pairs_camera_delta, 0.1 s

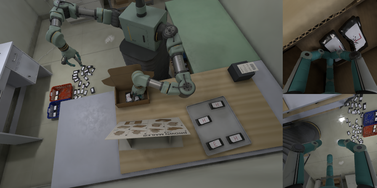R -470 -230 983, 13 42 90, -81 -47 34, 50, tips 0 -33 147, 28 16 147, -29 16 147. L -18 9 1013, -1 44 90, -99 10 -6, 0, tips 0 8 134, 6 -2 134, -4 -2 135. Base. Camera 1785, -13 -42 -90

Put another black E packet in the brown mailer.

R: grip=+1 thumb thumb_x=+0 thumb_y=-1 thumb_z=+0 index index_x=+0 index_y=+0 index_z=+0 middle middle_x=+0 middle_y=+0 middle_z=+0 | L: position x=+0 y=+0 z=+0 thumb thumb_x=+0 thumb_y=+4 thumb_z=-3 index index_x=+2 index_y=-2 index_z=-4 middle middle_x=-3 middle_y=-2 middle_z=-5 | base forward=+0 left=+0 turn_left=+0.0
